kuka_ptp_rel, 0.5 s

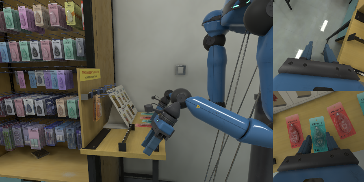R joints 37 -10 111 16 -72 149, 432 -407 32, 54 -7 -84, -13 -99 0, 49. L joints -13 -17 132 -15 -84 -156, 429 195 117, 55 14 -82, 24 -97 0, 40. Torso joints 693. Base. Camera 384 719 410, 15 -98 -14, -99 -15 -2

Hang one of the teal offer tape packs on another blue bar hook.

R: PTP_REL {A1 0.08, A2 0.06, A3 -1.74, A4 0.23, A5 1.59, A6 -0.61}
R: GRIP(8.8)
